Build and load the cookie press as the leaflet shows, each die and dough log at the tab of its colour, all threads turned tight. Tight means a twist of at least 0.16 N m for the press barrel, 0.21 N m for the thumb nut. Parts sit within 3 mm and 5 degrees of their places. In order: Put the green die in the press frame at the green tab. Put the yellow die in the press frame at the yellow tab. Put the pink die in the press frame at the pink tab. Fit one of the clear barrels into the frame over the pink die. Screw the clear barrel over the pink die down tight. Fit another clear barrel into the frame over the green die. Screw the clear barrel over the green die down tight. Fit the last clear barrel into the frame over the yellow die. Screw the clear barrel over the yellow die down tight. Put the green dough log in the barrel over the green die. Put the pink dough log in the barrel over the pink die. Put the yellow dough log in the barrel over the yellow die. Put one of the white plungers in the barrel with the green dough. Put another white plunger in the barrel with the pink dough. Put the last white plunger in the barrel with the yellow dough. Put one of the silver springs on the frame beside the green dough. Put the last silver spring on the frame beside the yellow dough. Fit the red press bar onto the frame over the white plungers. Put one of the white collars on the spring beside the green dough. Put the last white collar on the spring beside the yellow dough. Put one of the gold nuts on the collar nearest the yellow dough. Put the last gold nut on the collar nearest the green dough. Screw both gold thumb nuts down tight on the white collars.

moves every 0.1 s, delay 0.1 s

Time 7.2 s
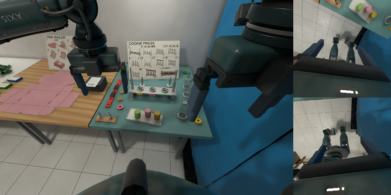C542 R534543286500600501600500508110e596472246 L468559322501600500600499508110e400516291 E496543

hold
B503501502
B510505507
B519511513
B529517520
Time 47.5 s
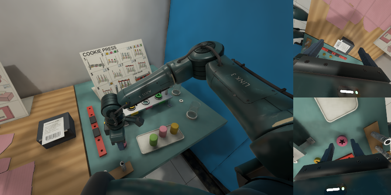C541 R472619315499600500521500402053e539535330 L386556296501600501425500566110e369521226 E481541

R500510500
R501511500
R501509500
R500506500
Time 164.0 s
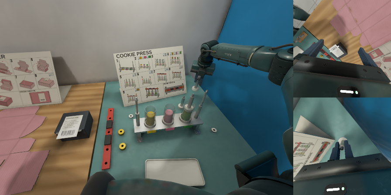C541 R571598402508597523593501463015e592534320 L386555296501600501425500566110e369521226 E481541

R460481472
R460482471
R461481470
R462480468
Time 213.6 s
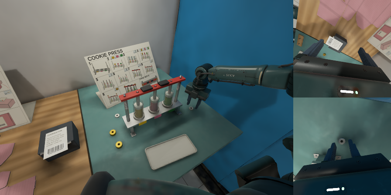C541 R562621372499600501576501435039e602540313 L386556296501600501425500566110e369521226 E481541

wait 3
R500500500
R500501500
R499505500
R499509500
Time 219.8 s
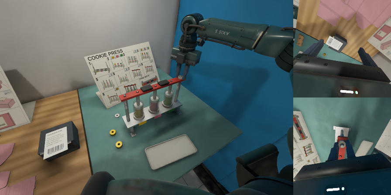C541 R537574373500600501576501435022e591525319 L386556296501600501425500566110e369521226 E481541

R500499500 L522517518500499500460
R500492501 L530523525500498500460
R501482499500499500500e500489497 L533525527500498500460
R504473488500495500500 L534527528500498500460
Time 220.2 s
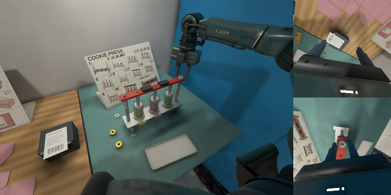C541 R537573373500600501576501435033e591524319 L394562303501600501424500565092e371521233 E481541

R508468476500490500500 L534527528501497500460
R513472467500487500500 L535526528501497500466e514502534
R515478462500486500500 L534526528e517502535
R513483466499488500500 L534526528500498500500e520503536
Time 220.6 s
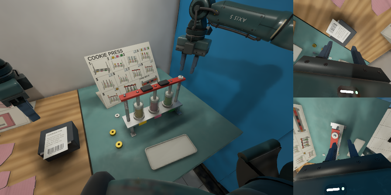C541 R541561364500600502584501445033e597520314 L409574315500600501421500562056e376522248 E481541

R509488475499490500500 L534527528
R505494487 L534526529501498500500
R502498496 L534527529501497500500
L535526529
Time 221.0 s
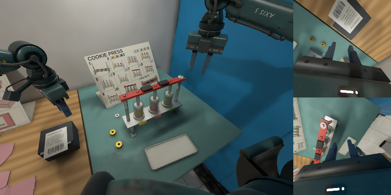C541 R546555353500600502590501457033e604521308 L424585328500600500420500559040e385524264 E481541

L534526528501498500500
L534526528501497500500
L534527528
L534526528500498500500
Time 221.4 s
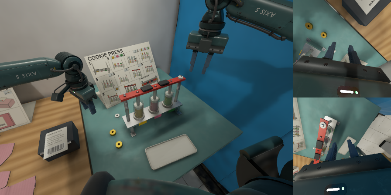C541 R546555353500600502590501457033e604521308 L439597341500600500417500556040e399531278 E481541

L534527528501498500500
L531531526501498500500
L526534523501498500500
L517532515
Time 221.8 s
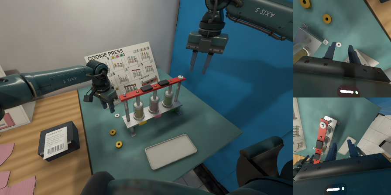C541 R546555353500600502590501457033e604521308 L454610353501600500415500553040e418540289 E481541

L508528507
L502516503
hold
hold
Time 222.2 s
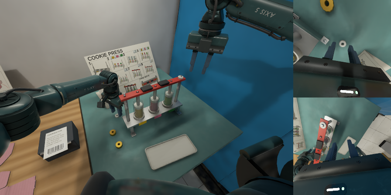C541 R546555353500600502590501457033e604521308 L459621357501600501415500552040e428548291 E481541

L499500500
hold
hold
hold
L499505500
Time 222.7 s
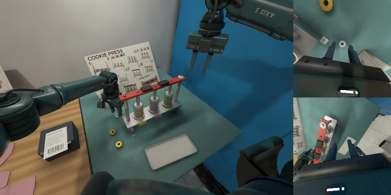C541 R546555353500600502590501457033e604521308 L459621357501600501415500553040e427548291 E481541

L499510500
L499512500
L500510501
L500506500
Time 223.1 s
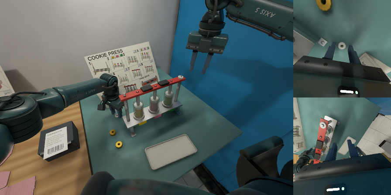C541 R546555353500600502590501457033e604521308 L458625357501600501415500552040e428550291 E481541

hold
hold
hold
L500500500500500500478
hold
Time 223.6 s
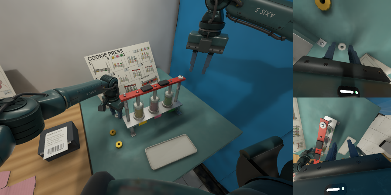C541 R546555353500600502590501457033e604521308 L458626357501600501415500552040e429551291 E481541

hold
hold
hold
hold
L500500500500500500493
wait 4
L500484500
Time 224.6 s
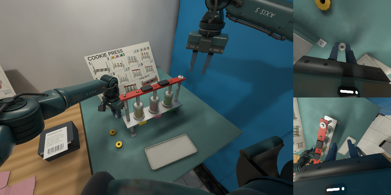C541 R546555353500600502590501457033e604521308 L458626357501600501415500553022e429551291 E481541

L500467500
R500500499 L500455499
L502449498
L503447497
